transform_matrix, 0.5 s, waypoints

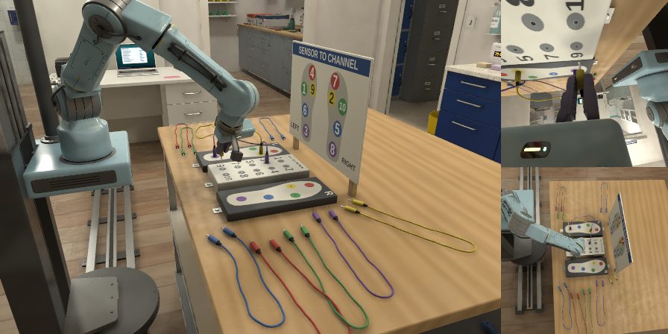R 429 -263 100, -13 51 -85, -97 -25 0, 10. Base. Camera 205 -1212 480, 28 87 -41, 95 -31 0
matrix: 0.212 -0.968 -0.134 0.429 -0.823 -0.251 0.510 -0.263 -0.527 0.002 -0.850 0.100; gripper: 0.010
base: 0.000 0.000 0.000

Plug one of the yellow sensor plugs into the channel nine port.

matrix: 0.216 -0.968 -0.131 0.429 -0.823 -0.253 0.509 -0.262 -0.525 -0.001 -0.851 0.092; gripper: 0.000
